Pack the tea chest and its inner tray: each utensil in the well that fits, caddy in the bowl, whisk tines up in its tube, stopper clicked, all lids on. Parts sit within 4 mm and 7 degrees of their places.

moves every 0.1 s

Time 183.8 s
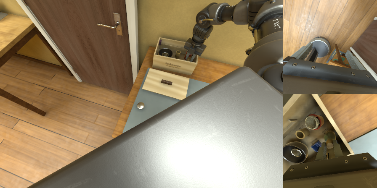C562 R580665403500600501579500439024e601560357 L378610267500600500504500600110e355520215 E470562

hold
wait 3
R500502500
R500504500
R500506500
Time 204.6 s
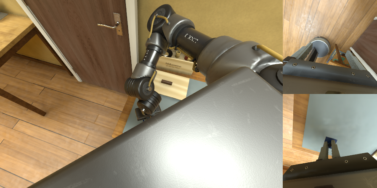C562 R510670304500600500596500528012e524575358 L378610267500600500504500600110e355520215 E470562

R524486552
R524486552
R522486552
R522486552
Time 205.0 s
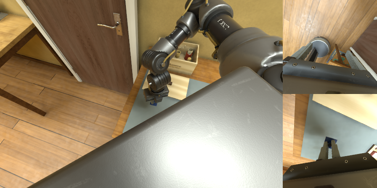C562 R521663329500600500596500528012e555565367 L378610267500600500504500600110e355520215 E470562

R523486552
R524486551
R524486552e545476494
R524486551
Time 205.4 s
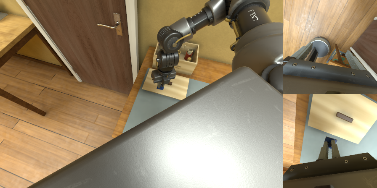C562 R529658347500600500596500528012e577555366 L378610267500600500504500600110e355520215 E470562

R524486552
R524486552
R525486552
R525486550
